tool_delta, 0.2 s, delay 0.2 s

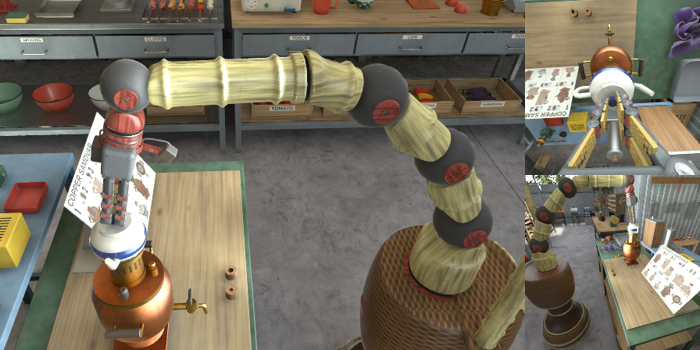R -267 631 620, -24 97 -3, 8 -1 -100, 16. Camera 1072, 2 65 76, 100 -3 0

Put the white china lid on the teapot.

R500500500500500500528
